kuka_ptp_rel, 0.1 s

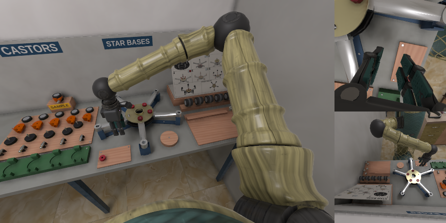R joints 118 27 61 114 -73 -67 3, 633 2 114, 0 -1 -100, -96 27 0, 39. Torso joints 576. Base. Head -24 42. Camera 127 -35 624, 68 -30 -66, -40 -91 0

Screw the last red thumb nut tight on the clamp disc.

PTP_REL {A1 -0.51, A2 -1.18, A3 0.61, A4 0.29, A5 -0.50, A6 0.36, A7 -2.05}
